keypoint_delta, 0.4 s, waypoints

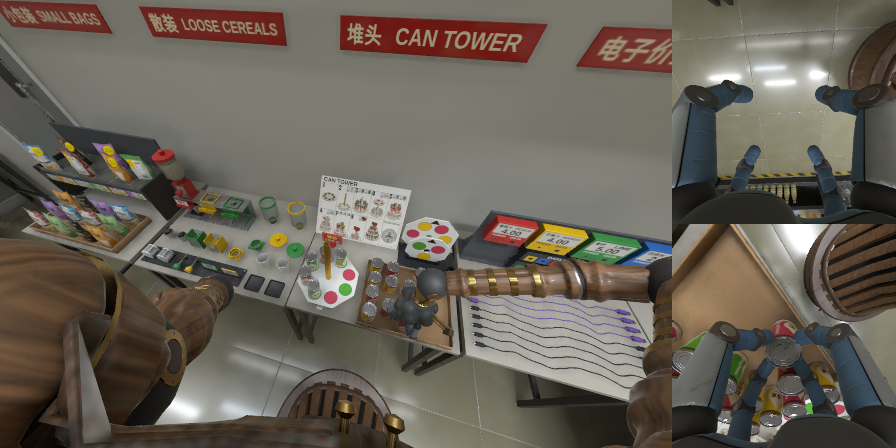R 260 844 265, 0 100 0, -99 0 11, 46, tips 0 -33 177, 32 0 178, 0 32 177, -33 0 177. L -750 907 144, 0 100 0, 89 0 45, 120, tips 0 70 179, 69 0 179, 0 -69 179, -69 0 179. Base. Camera 934, 0 76 65, 100 0 0

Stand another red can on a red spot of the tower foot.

R470443493484500496515499503t500516492i474500487m500476488r526500487 L500499500504501501496501497t500500500i500500500m500500500r500500500 B500500500
